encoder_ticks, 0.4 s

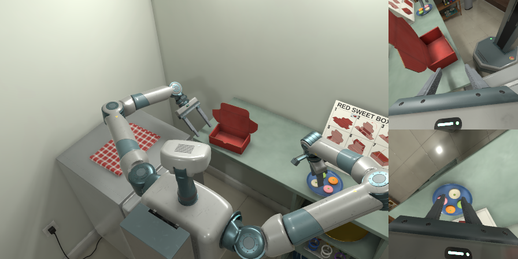R joints 122 44 -124 117 -88 75 -69, 580 -282 52, 18 -16 -97, 69 72 1, 51. L joints 97 66 -102 90 138 -73 85, 580 328 43, -7 -71 -70, -95 26 -16, 74. Torso joints 629. Base. Camera -424 -481 1316, 54 47 -70, 58 -81 -9
3439,2544,639,3378,1052,2905,1268,51,3147,2795,886,3073,3617,1221,3016,74,629,0,0,2048

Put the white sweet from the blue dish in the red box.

3418,2536,635,3374,1040,2895,1270,51,3147,2795,886,3074,3616,1222,3016,74,629,0,0,2048
